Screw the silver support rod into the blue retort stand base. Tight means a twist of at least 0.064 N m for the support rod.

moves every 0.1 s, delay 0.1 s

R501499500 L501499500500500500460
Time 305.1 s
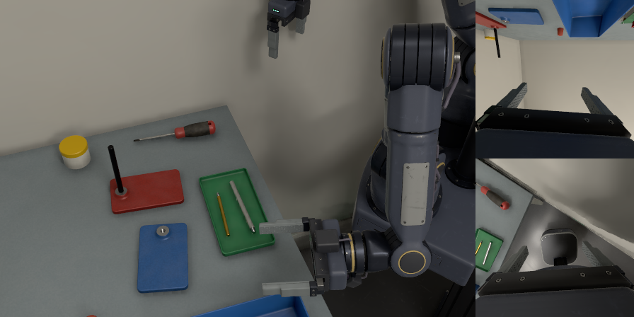C545 R523693538500600500558500581110e600622545 L501694388400507500499496400110e556618420

L501500504498504502460
L500500511494509505460
L498502518489516507500
L498503524485522510500
L498504526483525512460
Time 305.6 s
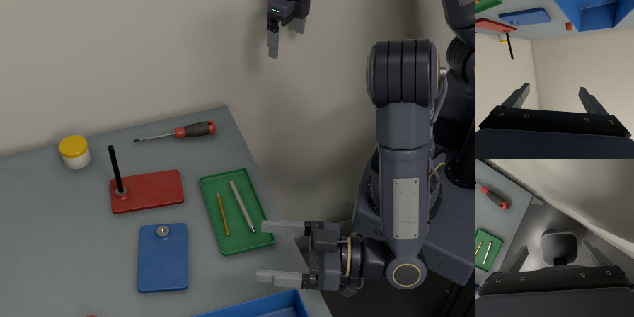C545 R523693537500600500558500581110e600622545 L500695394401501517483484403092e551622415

L499504528483526512460
R502500501 L499504528483526512500e490513484
L500505528483526512500e498509485
L501506526483526512500e497508490
L502507526483526511500e493506496
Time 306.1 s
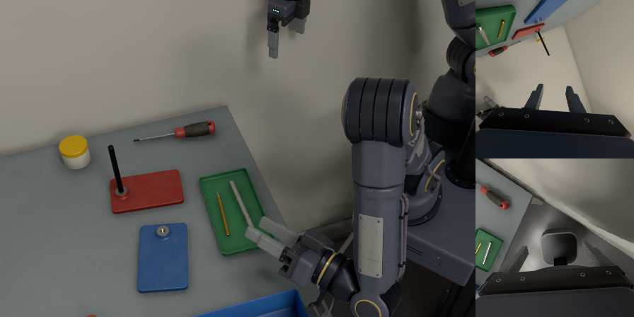C545 R523693538500600500558500581110e600622545 L499698409422493562449448431045e542630405

L502507526483525511500
L502508526482525512500
L502509525482526512500
L502508523483525511500
L502508523483526512500
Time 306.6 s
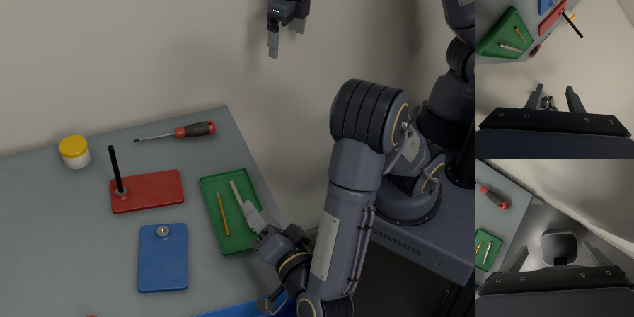C545 R523694538500600500558500581110e600622545 L500703422460506592442421480045e539632405

L502509523483526512500
L502510521482525511500
L503510521482525511500
L502509520483525512500
L501510519483526512500
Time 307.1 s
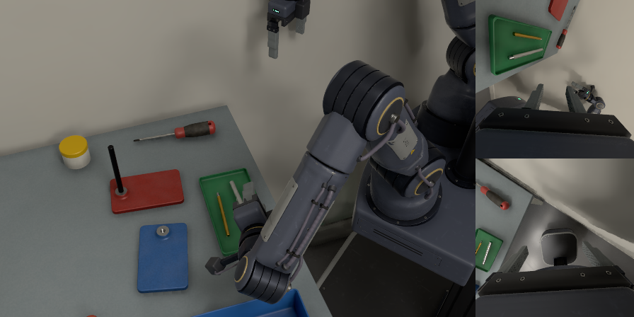C545 R523694538500600500558500581110e600622545 L500708434502532595463412531045e538629410

L501510518483525511500
L501510517482525512500
L501510517482525512500
L499509517483525512500
L498509516483525511500
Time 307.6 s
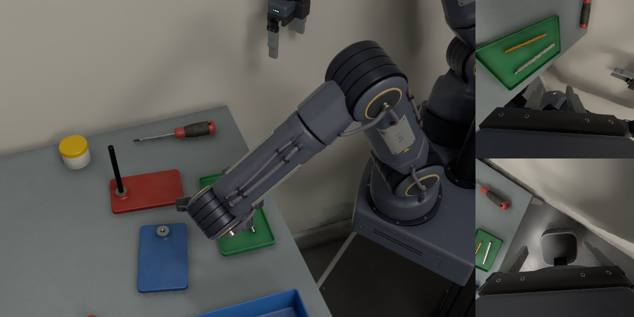C545 R523694538500600500558500581110e600622545 L500714444532564570506425566045e539626417

L498509515482526512500
L498509515482525512500
L497509515483525512500
L496508515483526512500
R501499500 L495508515482526512500
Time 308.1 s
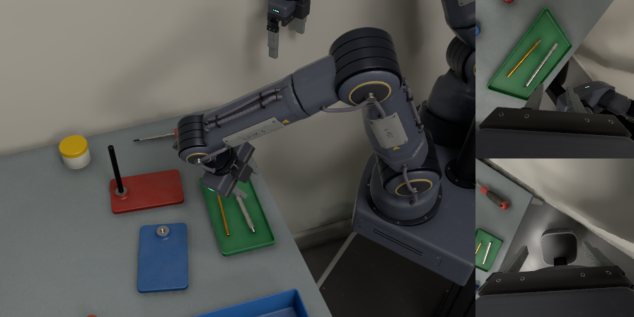C545 R523694538500600500558500581110e600622545 L498719452539588528554454571045e539624422

L494507515482525512500
L494507514483525511500
L494506514484524511500
L494505513486521510500
L495503510489516508500
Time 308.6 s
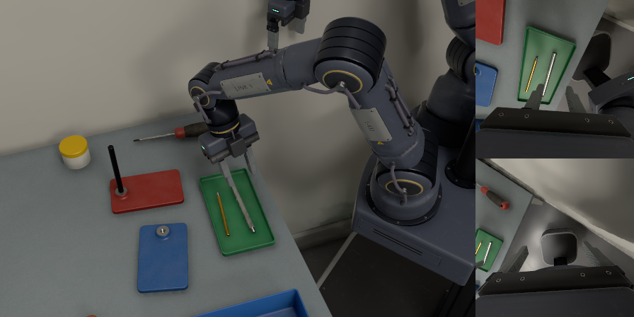C545 R523693538500600500558500581110e600622545 L494723460521596483588489546045e535624429

L497502507492511505500
L499501504495508503500
L500500502497504502500
hold
hold
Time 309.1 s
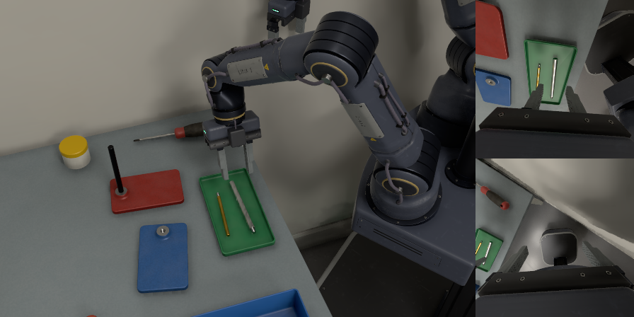C545 R523693538500600500558500581110e600622545 L492725462510595470595500532045e532625434

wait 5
L502499500
L503498500
hold
hold
L501501500499500500482
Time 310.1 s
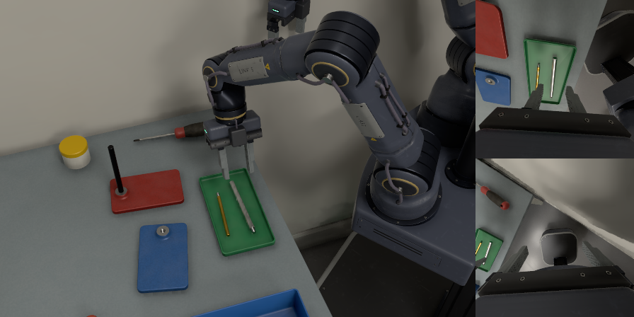C545 R523693538500600500558500581110e600622545 L493724462510595470595500532045e533625434

L501506499497500499500
L501511497494500498500
L501518495490501497500
L502523494487501496500
L502522493490500497500
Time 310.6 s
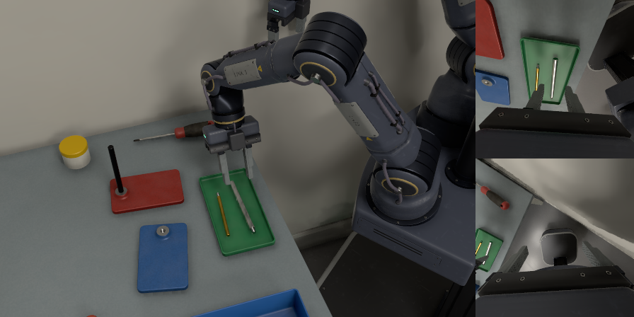C545 R523693538500600500558500581110e600622545 L493729461513591461595500531034e527627438

L503518493495500499500
L503513494498500500500
L503510495
L502507497
L502505498
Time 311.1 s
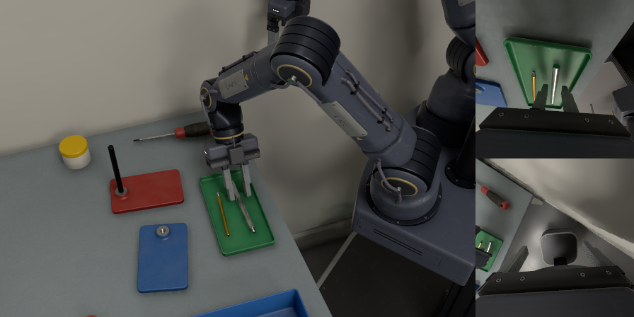C545 R523693538500600500558500581110e600622545 L494739458515586452595500531027e520632443

hold
hold
L501499500500500500473
hold
hold
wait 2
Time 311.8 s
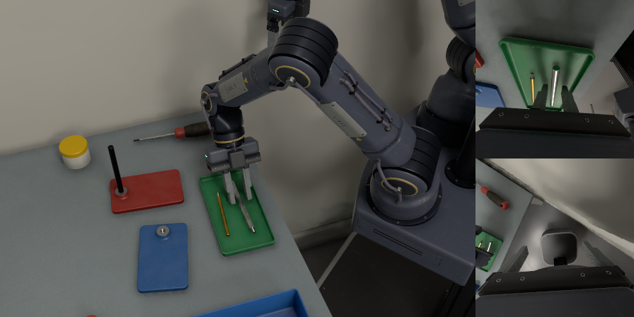C545 R523693538500600500558500581110e600622545 L494740457515586452595500531027e520633444

hold
hold
hold
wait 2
L501487500
L500473499500499501500
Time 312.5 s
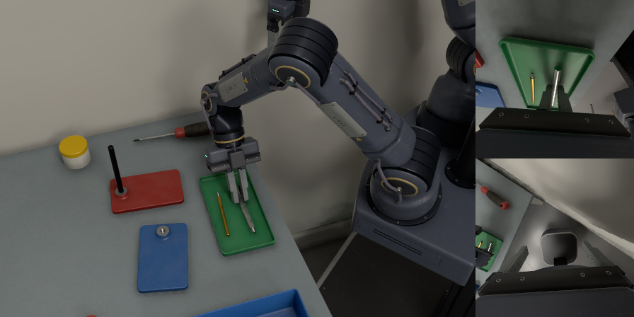C545 R523693538500600500558500581110e600622545 L494740457516586452595500531011e520633444

L494463498500494506500
L487460497499489511500
L480471494498483517500
L475484492498479522500
L473490491498477524500
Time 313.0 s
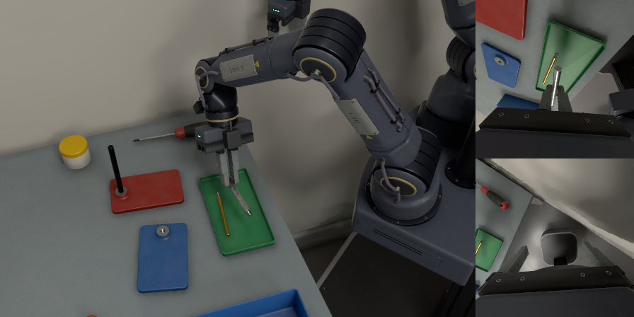C545 R523693538500600500558500581110e600622545 L487724455508588454585518549011e529626439

L474490490498477524500
L476489489497477524500
L477488489497477524500e501499500
L479488489498478524500
L480488488498477524500
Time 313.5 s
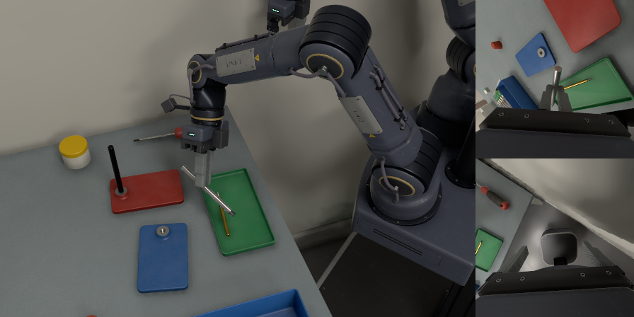C545 R523693538500600500558500581110e600622545 L473718450489586449541550576011e531625439

L483488489498477523500
L484488489498477524500
L485488489498478524500
L486488490498478524500
L488488490498477524500
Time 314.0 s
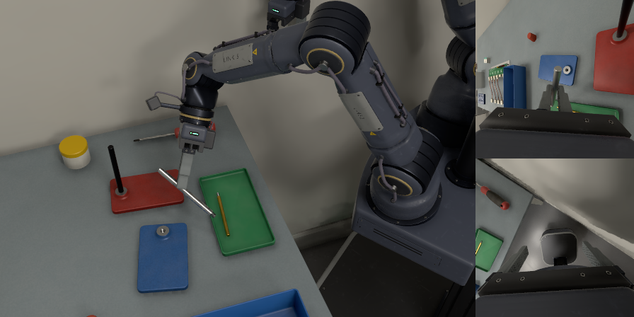C545 R523693538500600500558500581110e600622545 L463713444477576440482558580011e531625441

L490488490498477523500
L491489491498477523500
L492490492497477524500
L493491492497477524500
L494491493498477524500
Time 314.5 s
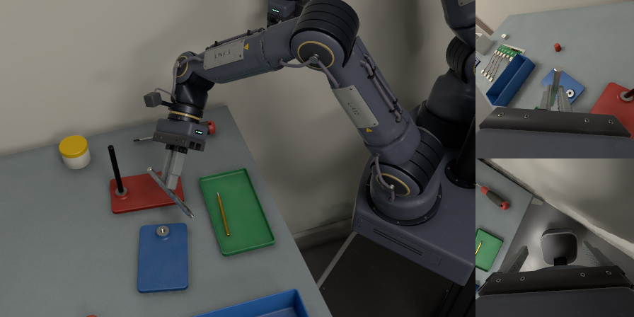C545 R523693538500600500558500581110e600622545 L457707439475562426429540558011e528627447

L494492495498477524500
L495495496498478523500
L496501496498480521500
L497507498498484517500
L499511499499491510500
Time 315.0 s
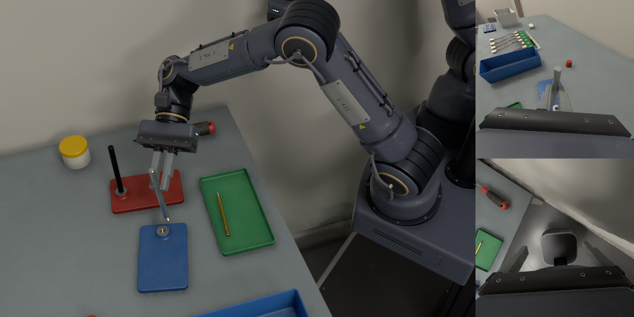C545 R523693538500600500558500581110e600622545 L454706436484551416403506522011e523631456

L501512499
L502509499
L501506500500500500500
L501503501
hold
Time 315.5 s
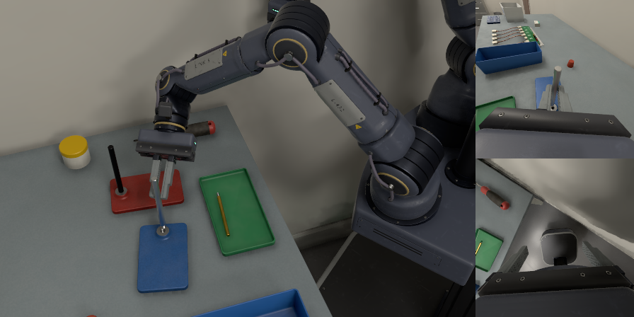C545 R523693538500600500558500581110e600622545 L453712436485550415401500517011e519635459

hold
hold
hold
L501499500
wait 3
L501500500
L501503501500500501500e496503498
L501504501
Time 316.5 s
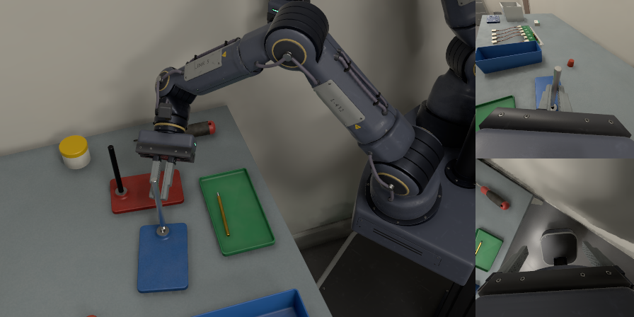C545 R523693538500600500558500581110e600622545 L453712436485550415401500517011e519635460

L500504501
L500503501
L501503500
L502503500
L501502500
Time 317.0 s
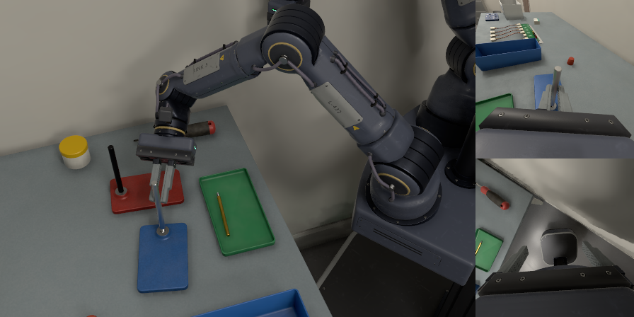C545 R523693538500600500558500581110e600622545 L453715436485550415401499517011e517637459

L501501500
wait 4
L501500500
hold
hold
L501500500500505500500
L501500500500511500500
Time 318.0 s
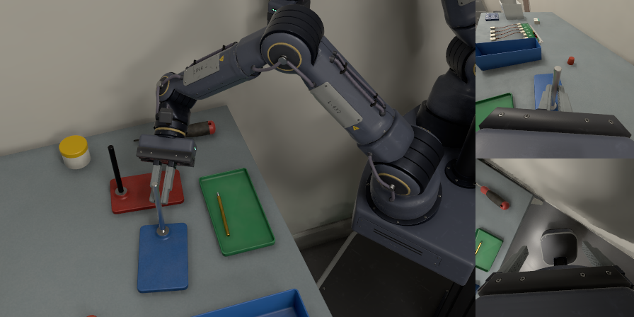C545 R523693538500600500558500581110e600622545 L453716436484550415402499518011e517637460

L501500500500516500500
L501500500501517500500
L501500500501518500500
L501500500501519500500
L502500500500519500500
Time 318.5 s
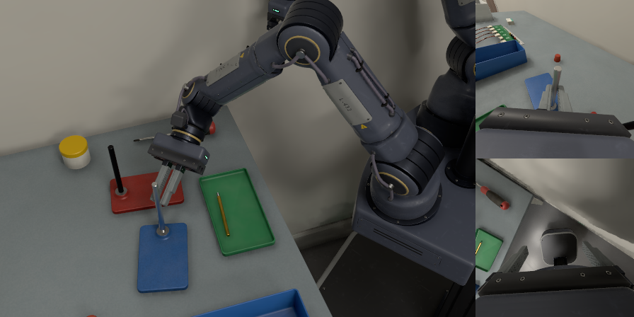C545 R523693538500600500558500581110e600622545 L453716436459549423412499547011e523631455

L502500500500519499500
L501499500500519499500
L501499500500518499500
L501499500500519500500
L501499500500519500500
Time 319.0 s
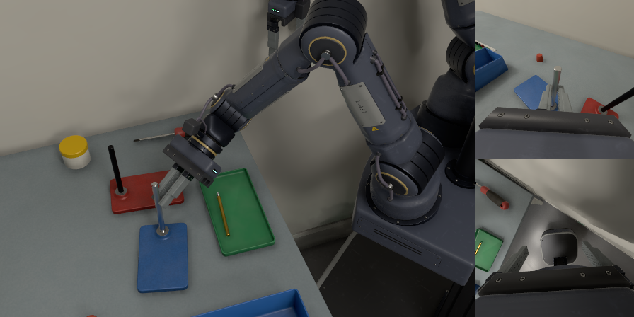C545 R523693538500600500558500581110e600622545 L453716436435550443434499575011e531625446

L501499499500519500500
L502499499500518499500
L502499500500516499500
L502500500500512500515
L502500500500507500500
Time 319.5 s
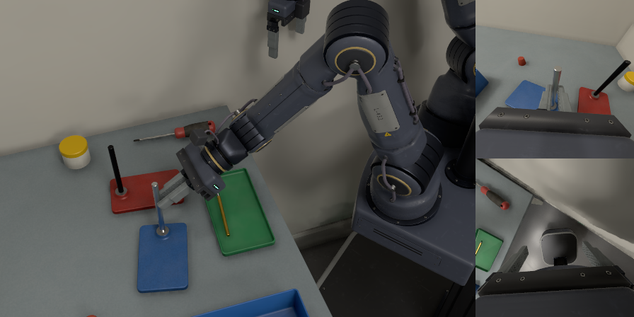C545 R523693538500600500558500581110e600622545 L453716436420550468462499593011e538621436

hold
hold
hold
hold
hold
hold
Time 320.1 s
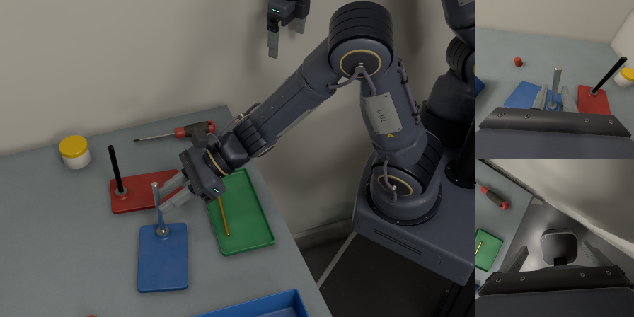C545 R523693538500600500558500581110e600622545 L453716436419550471466499594026e539621434

L501499499501500496500
L501499499503500492497
L501499499505499488500
L501499500506499485500
L501499501506500483500
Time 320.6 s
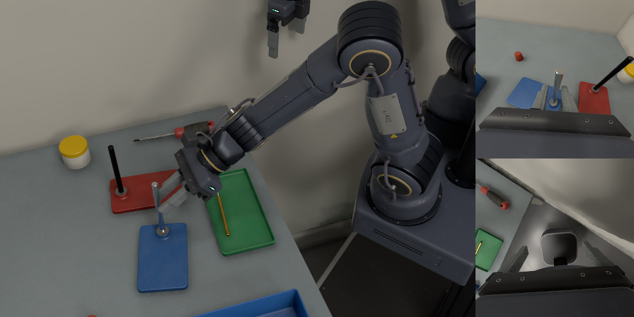C545 R523693538500600500558500581110e600622545 L453716436427562473465499594026e542620433

L501499500506501483500
L501500501506501484500
L501500501506500484500
L502500500506500483500
L502500501507500482500
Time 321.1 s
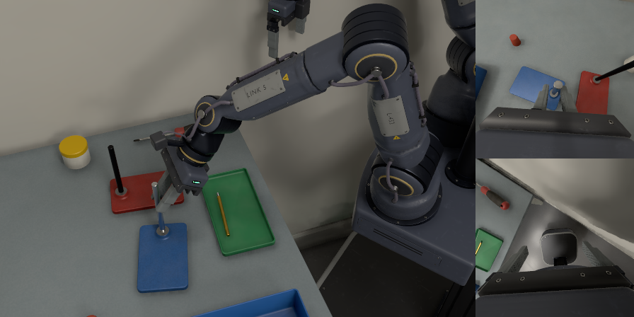C545 R523693538500600500558500581110e600622545 L453716436449584481464500593023e544620431

L502500501507500483500
L502500501507500483500
L502500501507501483500
L501499501507501483500
L502499501506500484500
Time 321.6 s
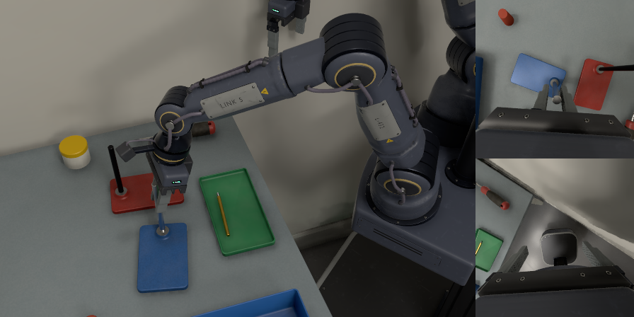C545 R523693538500600500558500581110e600622545 L453717436478597492465500594023e536623430

L502499501505500486500
L502499500504500489500
L501499500503500492500
hold
hold
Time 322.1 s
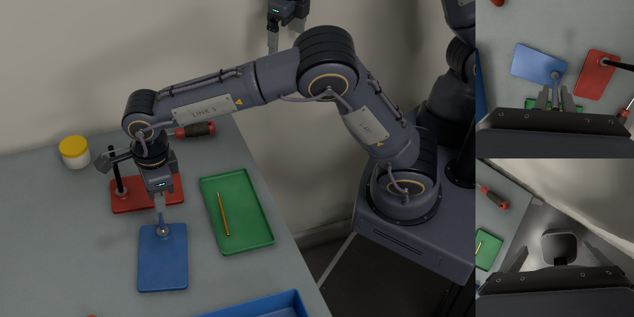C545 R523693538500600500558500581110e600622545 L453716436500600500465500594023e527629431

L502499500500500500500
L502499500500500500477
L501499500
hold
hold
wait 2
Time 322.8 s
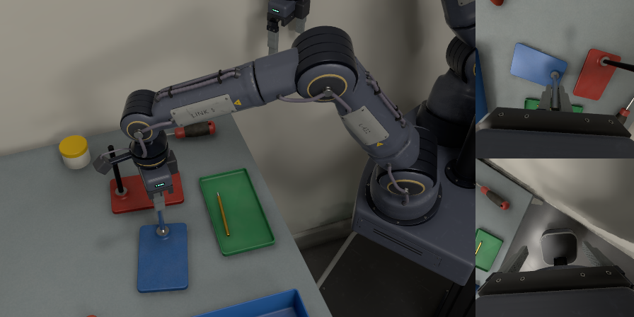C545 R523693538500600500558500581110e600622545 L453716436500600500465500594012e526629431

hold
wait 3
L501499500500523500500
L501499500500545500500
L501499499500554500500
L501499500500555500500
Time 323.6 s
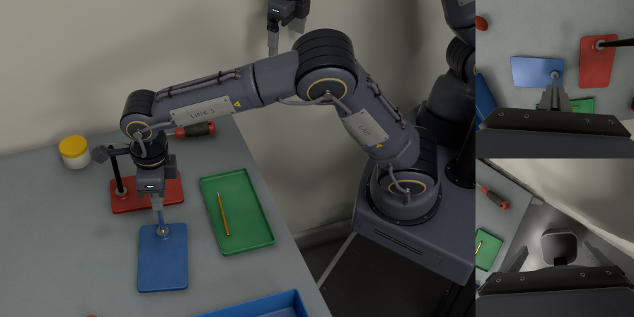C545 R523693538500600500558500581110e600622545 L453716436500600500507500600012e526629430

L501499500500554500500
L502499500500556500500
L502499500500556500500
L502499500499554500500
L502499500500554500500
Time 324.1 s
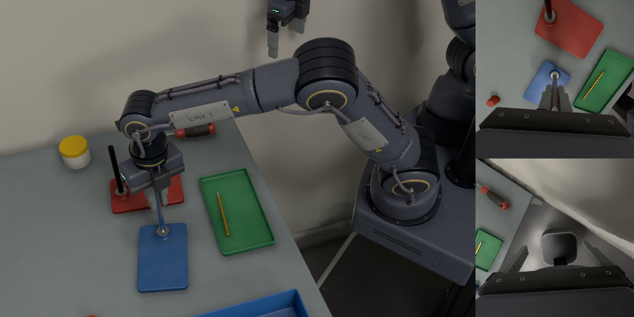C545 R523693538500600500558500581110e600622545 L453717436500600500589500546012e526630426

L502499500500555500500
L501499500499555500500
L501499500500555500500
L502499500500555500500e499505490
L502499500500554500500
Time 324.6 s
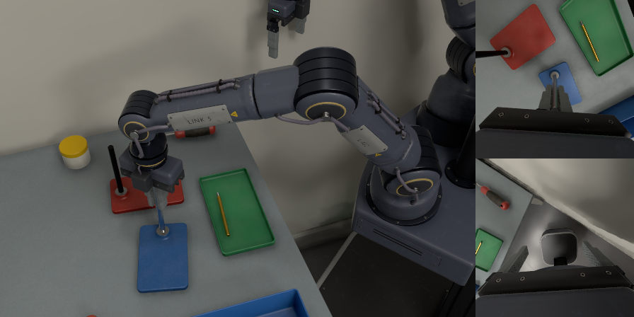C545 R523693538500600500558500581110e600622545 L453717436500600500585500447012e526632422

L502499500500554500500
L501499500500551500510
L501499500500533500507
hold
L502499500500502500500
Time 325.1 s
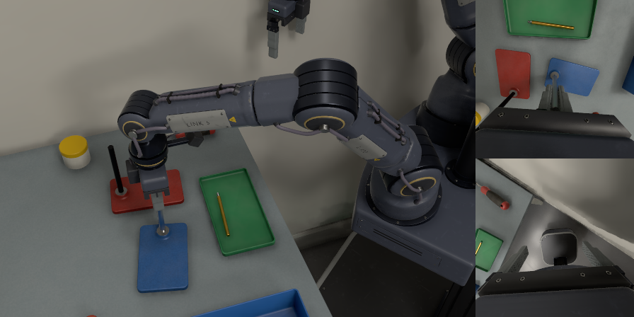C545 R523693538500600500558500581110e600622545 L453717436500600500522500402012e526634419

hold
hold
L501499500500496500500
L501499500500477501500
L501499501500457501500
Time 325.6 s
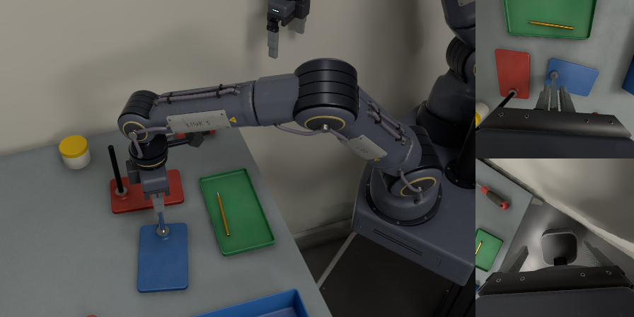C545 R523693538500600500558500581110e600622545 L453717436500600500528500404019e526634419

L501498501500448500500
L501499500500447500500
L501499500500446500500
L501499501500445500500
L501498500500446500500
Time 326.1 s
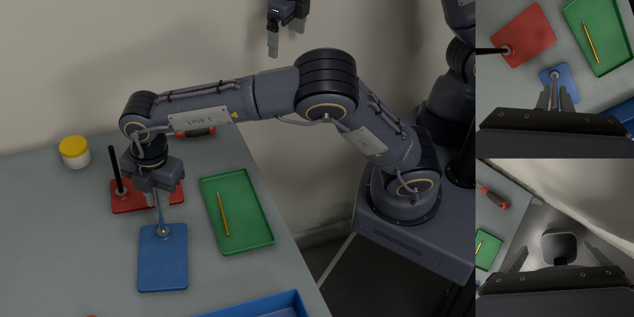C545 R523693538500600500558500581110e600622545 L453717436500600500595500469019e526632422

L502499500500446500500
L502499500500446500500
L501499501500446500500
L501498500500445500500
L501499500500446500500
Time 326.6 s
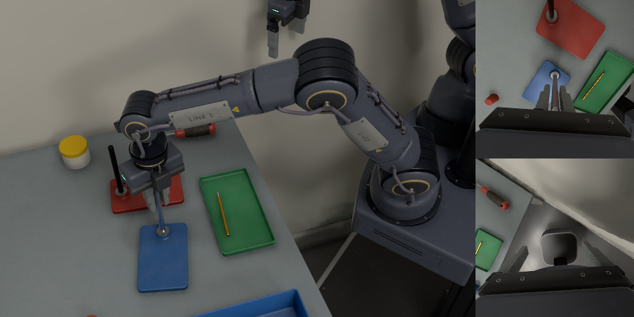C545 R523693538500600500558500581110e600622545 L453717436500600500576500565019e526631426

L501499500500447500500
L501499500500447500500
L502499500500446500500
L502499501500445500500
L501499501500445500500
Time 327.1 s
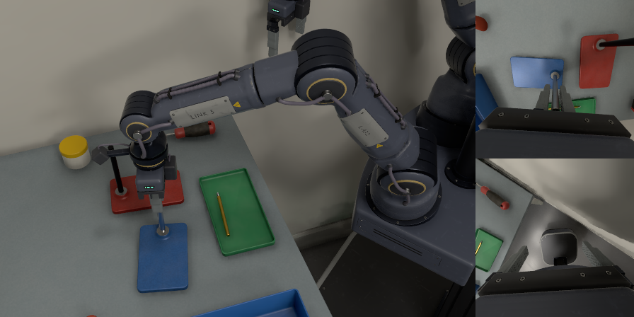C545 R523693538500600500558500581110e600622545 L453717436500600500486500599019e526630430

L501499500500446500500e499499505
L502499500500446500500
L502499500500446500500
L501499500500447500500
L501499500500446500500
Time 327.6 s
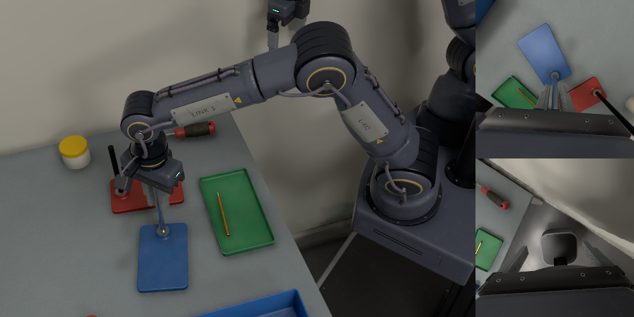C545 R523693538500600500558500581110e600622545 L453717436500600500409500541019e526629434

L501499500500445500500
L501498500500445500500
L501498501500446501500
L502499501499445500500
L502499500500447500500
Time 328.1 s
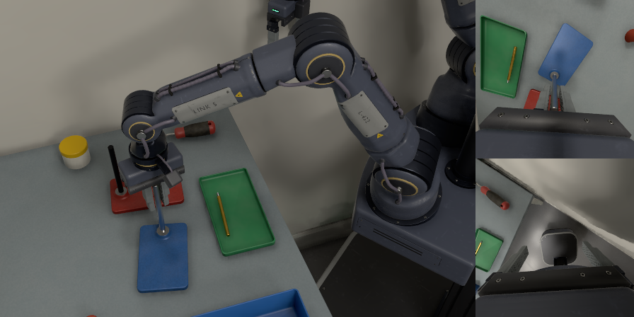C545 R523693538500600500558500581110e600622545 L453717436500600500417500444019e526628439

L501499500500450500500
L501499500500468500500
L501499500500488500500
hold
L502499500500500500481
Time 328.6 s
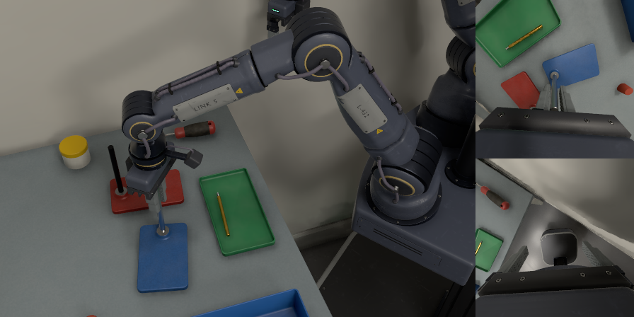C545 R523693538500600500558500581110e600622545 L453717436500600500463500407019e525628443

hold
hold
hold
hold
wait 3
L501499500500523501500
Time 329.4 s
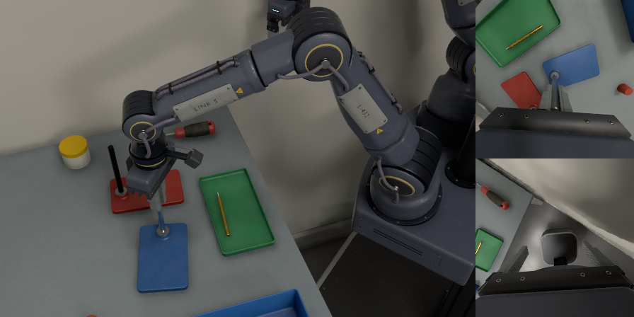C545 R523693538500600500558500581110e600622545 L453717436500600500463500407012e525628443

L501499500500545501500
L501499500500554500500
L501499500500553500500
L501499500500554500500
L501499500500555500500
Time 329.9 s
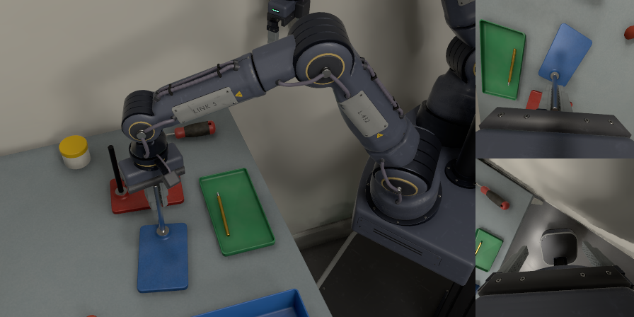C545 R523693538500600500558500581110e600622545 L453717436500600500407500464011e526628439

L501499500500556500500
L501499500500555500500
L501499500500554500500
L502499500500554500500
L502499500500554500500
